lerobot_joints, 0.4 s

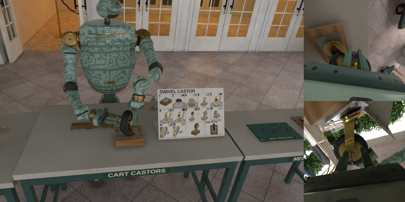R joints 24 7 -16 74 114 -55 -62, 565 -34 149, 50 87 -1, -85 49 17, 35. L joints 68 7 -56 57 78 -93 -54, 633 49 165, 30 -21 -93, 80 -47 37, 15. Torso joints 422. Base. Camera 1624 -204 902, -82 28 -50, 29 95 6
{"right_j1.pos": 24.2, "right_j2.pos": 7.1, "right_j3.pos": -15.6, "right_j4.pos": 73.6, "right_j5.pos": 113.9, "right_j6.pos": -55.4, "right_j7.pos": -62.2, "right_grip.pos": 32, "left_j1.pos": 68.1, "left_j2.pos": 6.9, "left_j3.pos": -55.7, "left_j4.pos": 56.8, "left_j5.pos": 77.6, "left_j6.pos": -92.5, "left_j7.pos": -54.0, "left_grip.pos": 14, "t1.pos": 421.7, "forward.pos": 0.0, "left.pos": 0.0, "turn_left.pos": 0.0}

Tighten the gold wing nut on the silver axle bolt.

{"right_j1.pos": 28.5, "right_j2.pos": 6.8, "right_j3.pos": -15.5, "right_j4.pos": 69.5, "right_j5.pos": 114.9, "right_j6.pos": -56.7, "right_j7.pos": -61.5, "right_grip.pos": 32, "left_j1.pos": 68.1, "left_j2.pos": 6.9, "left_j3.pos": -55.8, "left_j4.pos": 57.0, "left_j5.pos": 77.7, "left_j6.pos": -92.7, "left_j7.pos": -53.5, "left_grip.pos": 0, "t1.pos": 421.9, "forward.pos": 0.0, "left.pos": 0.0, "turn_left.pos": 0.0}
